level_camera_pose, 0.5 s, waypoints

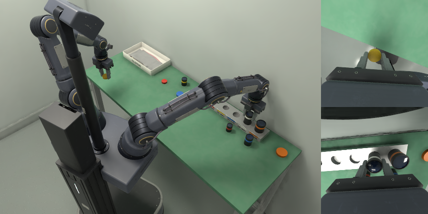R 435 1075 970, 0 100 0, 66 0 -75, 41. L -338 1020 1253, 0 100 1, 86 1 -51, 38. Base. Camera 2002, -2 72 70, 100 2 0
R609769492500600500566500425041 L415755563500600501586501449038 B500500500

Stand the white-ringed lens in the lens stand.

R609772492500600500566500425032 L415755563500600501586501449028
